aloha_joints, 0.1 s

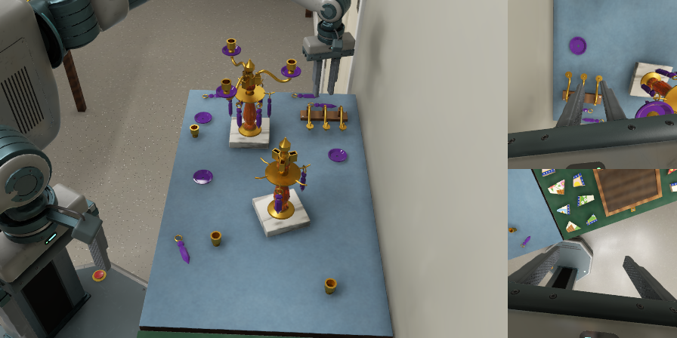R joints 109 47 -87 122 -70 97 -103, 478 -210 1180, 0 0 -100, 0 -100 0, 128. L joints 100 85 -115 81 94 -75 -51, 469 716 938, 0 -1 -100, -73 -69 1, 32. Torso joints 767. Base. Camera 893 -414 1821, -35 61 -71, 87 50 0
[1.745, 1.476, -2.001, 1.421, 1.636, -1.316, -0.883, 0.25, 1.906, 0.817, -1.524, 2.134, -1.221, 1.690, -1.797, 1.00, 0.767, 0.000, 0.000, 0.000]

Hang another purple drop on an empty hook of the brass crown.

[1.695, 1.545, -1.998, 1.314, 1.651, -1.270, -0.621, 0.25, 1.906, 0.817, -1.524, 2.134, -1.220, 1.690, -1.797, 1.00, 0.767, 0.000, 0.000, 0.000]
